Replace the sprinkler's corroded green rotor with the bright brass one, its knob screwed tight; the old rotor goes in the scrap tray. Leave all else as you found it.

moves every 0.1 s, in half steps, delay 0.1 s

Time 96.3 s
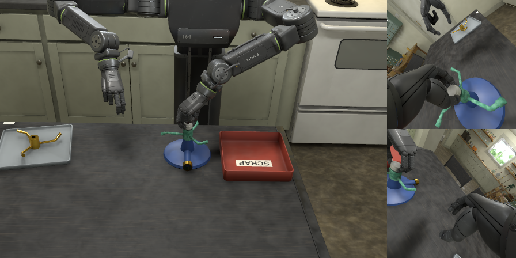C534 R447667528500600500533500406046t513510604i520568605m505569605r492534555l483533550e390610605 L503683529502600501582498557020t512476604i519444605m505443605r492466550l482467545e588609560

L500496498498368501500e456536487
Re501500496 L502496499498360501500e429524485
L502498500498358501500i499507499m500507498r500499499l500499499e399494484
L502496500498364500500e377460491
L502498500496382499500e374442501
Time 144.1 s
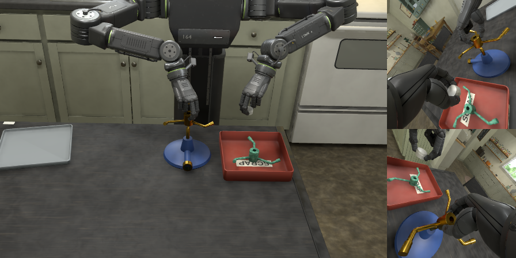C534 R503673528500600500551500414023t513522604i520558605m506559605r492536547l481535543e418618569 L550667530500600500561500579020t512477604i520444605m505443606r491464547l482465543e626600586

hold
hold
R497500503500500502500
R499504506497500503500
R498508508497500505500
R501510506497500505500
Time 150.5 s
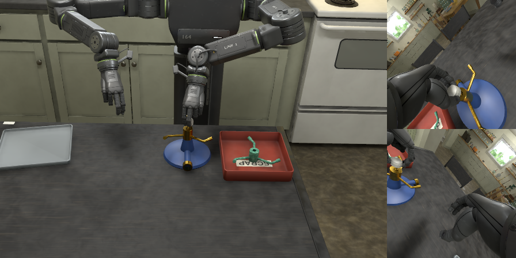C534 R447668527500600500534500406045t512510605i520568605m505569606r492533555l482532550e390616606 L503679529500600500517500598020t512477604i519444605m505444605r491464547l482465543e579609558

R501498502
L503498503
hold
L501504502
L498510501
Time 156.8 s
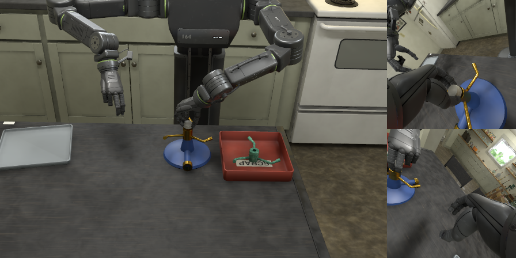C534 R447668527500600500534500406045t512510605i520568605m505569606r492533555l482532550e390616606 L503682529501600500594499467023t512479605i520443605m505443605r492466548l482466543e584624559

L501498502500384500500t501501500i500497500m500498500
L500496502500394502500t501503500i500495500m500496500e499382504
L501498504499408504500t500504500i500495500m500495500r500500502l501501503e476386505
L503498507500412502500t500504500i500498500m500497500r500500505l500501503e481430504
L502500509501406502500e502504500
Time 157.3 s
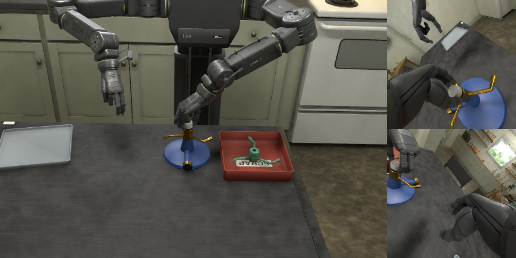C534 R447668527500600500534500406045t512510605i520568605m505569606r492533555l482532550e390616606 L503682528502600500594499535032t513482605i520437605m505438605r492466549l482467545e586603560

L501496502500394502500r500501503l500500504e503546495
L503496497497380503500r500500502
L501494496495368503500t500497500i500502500m500502500r500500502l501500503e448536486
L498496500496360501500t500494500i500505500m500505500e413518484
L498496501498360500500i500505500m500505500e380480488
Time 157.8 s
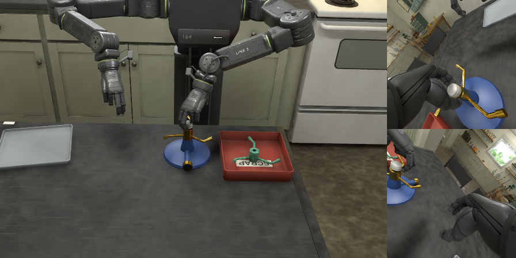C534 R447668527500600500534500406045t512510605i520568605m505569606r492533555l482532550e390616606 L503682529500600501537499593031t513482605i520439605m505439605r492466555l482467550e580611558

L500496502498374500500t500495500i500505500m500505500e373458497
L501496502497396497500t500496499m500502499e386450506
L503498503497450497500t501491498i499504499m500505498r499500499l500500499e432456509
L504496501499510498500t502485496i499506498m500507497r500500497l500500498e484460508
L504498501500570500500t502486496i499507498m500508497e545478502
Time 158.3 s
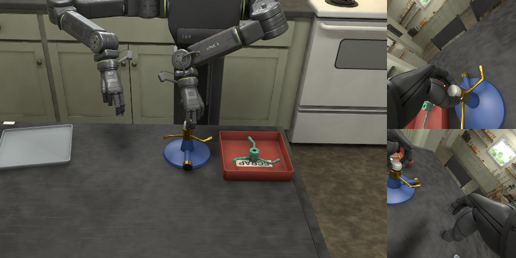C534 R447668527500600500534500406045t512510605i520568605m505569606r492533555l482532550e390616606 L502682529500600500467500594022t512477604i520443605m505442605r492466554l482467549e562602559

L503498503502610500500t502485496i499507498m500508497l501500498e597514498
L503498503500632500500t500485496r500500498l501500498e621536500
L504498501500640500500r500500498
L503498503500632502500t499486496r499500498l500500498
L503498503500622502500
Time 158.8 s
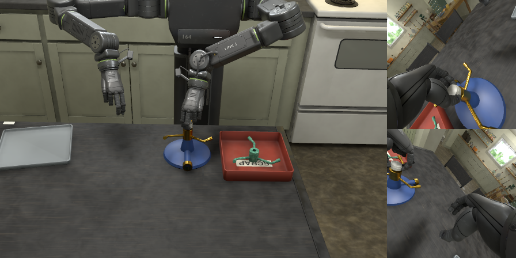C534 R447668527500600500534500406045t512510605i520568605m505569606r492533555l482532550e390616606 L503682529501600501546499589020t515476605i520444605m505443605r492466551l483467546e582604560

L503498503500610502500t498486496r500500498l500500498
L502496500499598504500
L500496498497586503500e523546497
L500496498499580504500e540606495
L502498499500590502500r499499499l500499499
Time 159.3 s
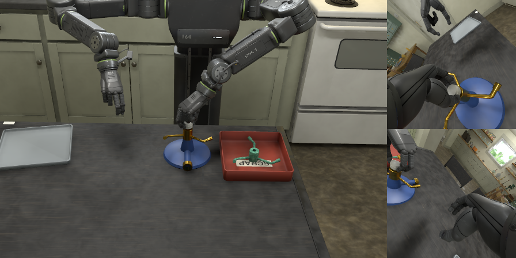C534 R447668527500600500534500406045t512510605i520568605m505569606r492533555l482532550e390616606 L503682529502600500594498533020t513476605i520444605m505443605r492467549l482467544e587607560

L502498500501610502500
L501496502501618502500
L501496502503610505500
L501496502503582505500r500499499l500499499e437528489
L501496504501548502500
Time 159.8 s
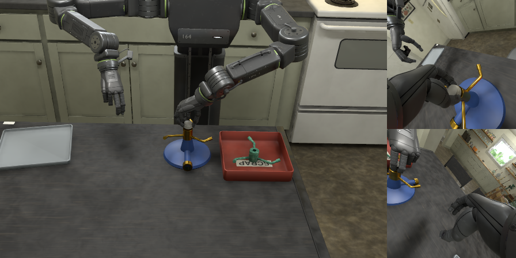C534 R447668527500600500534500406045t512510605i520568605m505569606r492533555l482532550e390616606 L503682529501600500591499459020t514476605i520444605m505443605r491466548l482466543e581625559

hold
hold
hold
hold
L500496502500474500500t499493498i500503499m500504499
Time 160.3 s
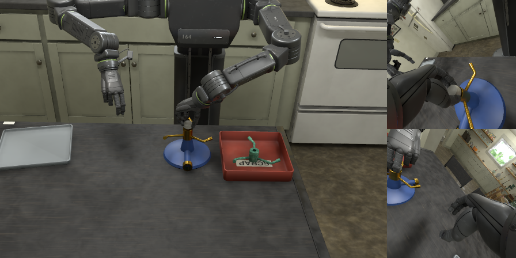C534 R447668527500600500534500406045t512510605i520568605m505569606r492533555l482532550e390616606 L503682529500600500585500447020t514476605i520444605m505443605r491465547l482465543e579624558

L500496502500444500500t501500500i500500501m500501500
L501498502498406500500t500501500i500499500m500499500e563460511
L502498500498384500500t500501500i500498500m500498500
L501498502500388502500t500501500i500497500m500498500e529396509
L501498502499404504500t500502500i499497500m500497500
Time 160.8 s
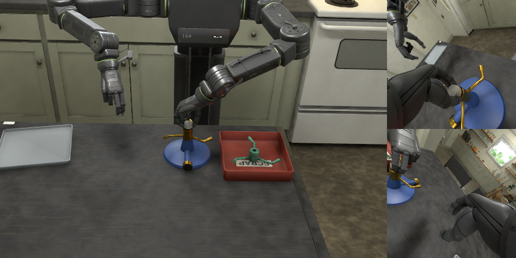C534 R447667527500600500534500406045t512510605i520568605m505569606r492533555l482532550e390615606 L503682528502600499600498498025t513479605i520442605m506441605r491465547l482465543e588614560

L503498503499416504500t500505500i500496500m500496500r500501503l500501503e463382508
L503496507501420502500m500498500e470426505
L502498509501412502500m500499500r500501506l501502505e498498500
L501498504500402502500e508544494
L501496496497388503500l500500502
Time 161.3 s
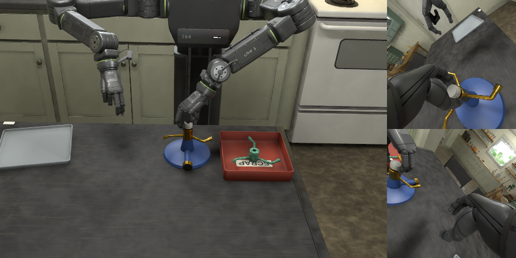C534 R447668527500600500534500406045t512510605i520568605m505569606r492533555l482532550e390616606 L503683530502600501576498564034t513484605i520438605m506438605r492466553l482467548e585603560

L499494494495374503500t499497500i500501500r500500503l500500503
L499494498498364501500t499493500i500505500l500500502e430534483
L498496501498360500500e394502487
L500498502498370500500t500495500i500505500e380470496
L501498502496390499500t501497499i500501500m500502500e382458505
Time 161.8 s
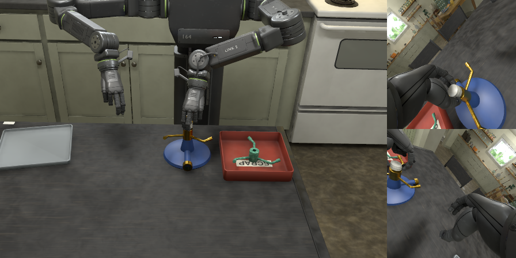C534 R447668527500600500534500406045t512510605i520568605m505569606r492533555l482532550e390616606 L503682529500600501501499600026t512479605i520442605m506438605r492466555l482467550e571607558

L503496503496438499500t501492498i499503499m500505499r500500499l500500499
L502496500499498498500t503486496i499505498m500507498r500500497l501500498
L502498500500560498500t503485495i499506498m499506498
L504498501502604499500t503485495i499508498m499505498l501500498e586502500
L504498501502628500500m500504499r500500498l501500498e613522502
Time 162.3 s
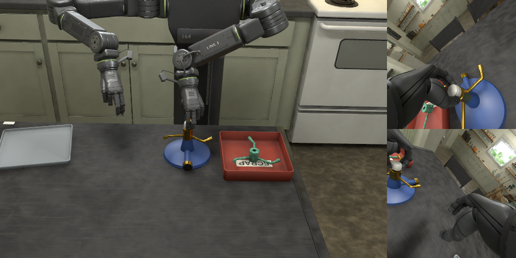C534 R447668527500600500534500406045t512510605i520568605m505569606r492533555l482532550e390616606 L503682529500600500485500599021t512477604i520443605m505443604r492466553l482467548e568602558

L502498500500638500500t501485496r500500498
L502498500500634502500r500500498l500500498
L501498502500624502500m500503499r500500498l500500498
L501498504501614502500r500500498
L500498500500600502500
